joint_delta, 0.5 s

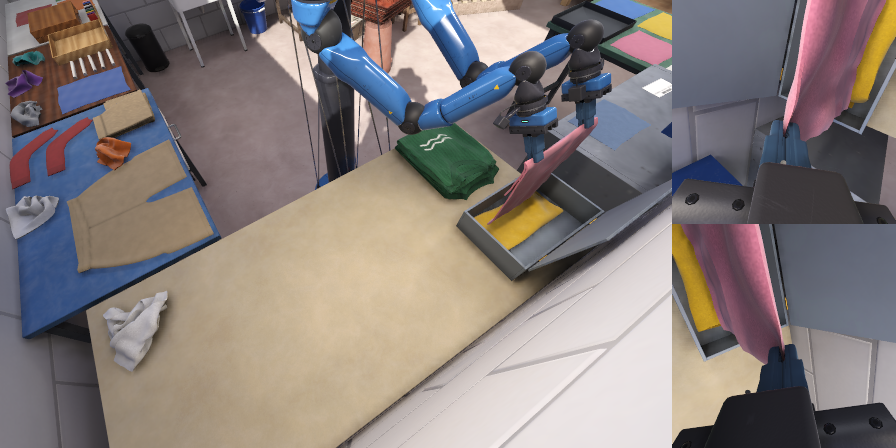R joints -23 48 90 -19 -105 -67, 700 -28 1167, 58 -10 -81, 80 -15 59, 4. L joints -1 47 92 6 -103 -96, 737 184 1168, 58 -11 -81, -80 14 -59, 4. Torso joints 694. Base. Camera 773 -783 1792, -41 32 -85, 69 72 -6

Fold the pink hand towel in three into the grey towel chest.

R499506502498494497496 L500505503500493502496 T474 B500500500
